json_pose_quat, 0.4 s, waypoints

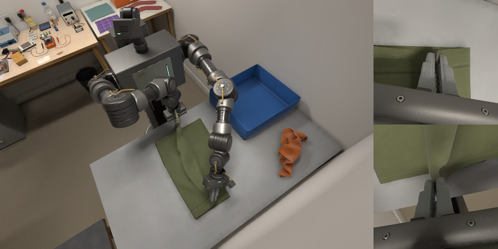R 334 -7 134, 0 -1 -100, -3 -100 1, 5. L 752 -65 63, 46 -46 -76, -25 -89 39, 5. Camera 877 -187 996, -49 21 -85, 52 85 -9
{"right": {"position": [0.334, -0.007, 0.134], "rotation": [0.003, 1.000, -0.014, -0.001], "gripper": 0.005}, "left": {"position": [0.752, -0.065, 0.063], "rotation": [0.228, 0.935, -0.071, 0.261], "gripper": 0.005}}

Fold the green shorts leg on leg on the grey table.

{"right": {"position": [0.333, 0.037, 0.095], "rotation": [-0.001, 1.000, -0.019, 0.001], "gripper": 0.003}, "left": {"position": [0.754, -0.049, 0.052], "rotation": [0.261, 0.930, -0.077, 0.248], "gripper": 0.003}}
